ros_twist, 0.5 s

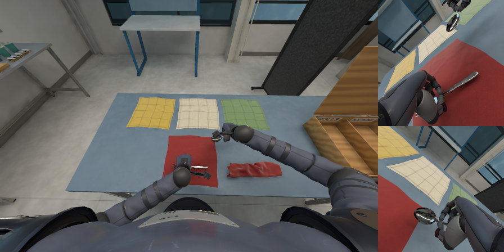R 488 -197 103, 0 0 -100, 100 0 0, 0, tips 18 37 107, 19 52 108, 7 45 63, -10 43 56, -22 42 51. L 349 8 18, 0 0 -100, -100 5 0, 0, tips 18 -37 106, 19 -52 108, 6 -44 65, -10 -41 58, -22 -41 53. Base. Head 0 54. Camera 123 0 715, 58 0 -81, 0 -100 0

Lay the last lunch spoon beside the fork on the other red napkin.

right_twist: {linear: {x: 0.000, y: 0.000, z: 0.000}, angular: {x: 0.00, y: 0.00, z: 0.00}}
right_gripper: {position: 0.000}
right_thumb: {thumb_x: 0.000, thumb_y: 0.000, thumb_z: 0.000}
right_index: {index_x: 0.000, index_y: 0.000, index_z: 0.000}
right_middle: {middle_x: 0.000, middle_y: 0.000, middle_z: 0.000}
right_ring: {ring_x: 0.000, ring_y: 0.000, ring_z: 0.000}
right_little: {little_x: 0.000, little_y: 0.000, little_z: 0.000}
left_twist: {linear: {x: 0.002, y: -0.002, z: 0.012}, angular: {x: 0.00, y: 0.00, z: 0.00}}
left_gripper: {position: 0.000}
left_thumb: {thumb_x: 0.000, thumb_y: -0.001, thumb_z: -0.002}
left_index: {index_x: 0.000, index_y: 0.000, index_z: 0.000}
left_middle: {middle_x: 0.000, middle_y: 0.000, middle_z: -0.002}
left_ring: {ring_x: -0.002, ring_y: -0.002, ring_z: -0.002}
left_little: {little_x: -0.001, little_y: -0.001, little_z: -0.003}
cmd_vel: {linear: {x: 0.000, y: 0.000}, angular: {z: 0.000}}
head: {pan: 0.00, tilt: 0.00}
